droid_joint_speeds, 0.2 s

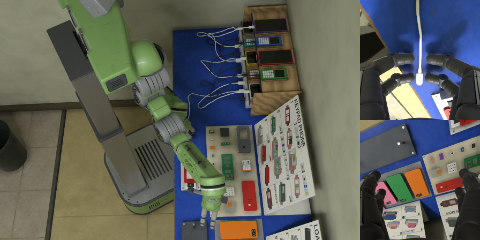R joints 88 -19 80 54 65 -153 -68, 98 -601 1006, 0 0 -100, 70 71 0, 126, tips 18 -74 147, 18 74 147, -18 74 147, -18 -74 147. L joints -77 1 18 78 139 119 -14, 169 -193 804, 1 0 -100, 63 -77 0, 17, tips 18 17 131, 18 -16 130, -18 -17 130, -18 16 131. Torso joints 785. Base. Camera -124 -968 2527, 17 44 -88, 88 -47 -6

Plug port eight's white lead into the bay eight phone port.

[0.00, 0.01, 0.00, 0.00, 0.00, 0.00, 0.00, 0.00, 0.000, 0.000, 0.000, 0.000, 0.000, 0.000, 0.000, 0.000, 0.000, 0.000, 0.000, 0.000, -0.03, 0.07, -0.11, -0.09, 0.11, -0.19, 0.16, 0.85, 0.000, 0.000, 0.000, 0.000, 0.000, 0.000, 0.000, 0.000, 0.000, 0.000, 0.000, 0.000, 0.000, 0.000, 0.000, 0.00]
